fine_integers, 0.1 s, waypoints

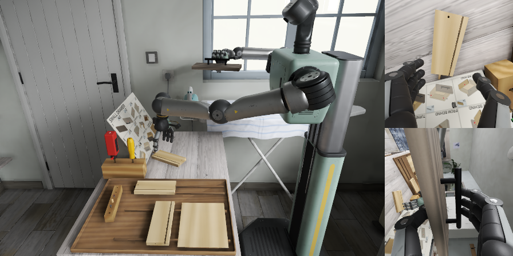R 375 -347 443, 26 96 -2, 1 2 100, 47, tips 0 -35 145, 23 30 146, 0 30 146, -23 30 146. L 663 -61 93, 9 -1 -100, 39 92 3, 98, tips 0 59 145, 23 -57 147, 0 -57 147, -23 -57 147. Base. Camera 453 1106 725, 4 -91 -42, -100 -4 -2
37474,-34738,44284,2856,20979,20622,4723,0,-3450,14468,2303,3037,14636,0,3043,14600,-2303,3030,14638,66335,-6127,9329,6111,29926,133,9771,0,5854,14509,2303,-5698,14662,0,-5688,14703,-2303,-5669,14663,0,0,0

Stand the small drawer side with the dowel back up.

37469,-34719,44379,2847,20987,20610,3250,0,200,13051,2303,1052,14054,0,988,14105,-2303,932,14040,66181,-6428,8898,7481,29909,81,9782,0,5821,14511,2303,-5781,14658,0,-5697,14695,-2303,-5634,14668,11,32,-7
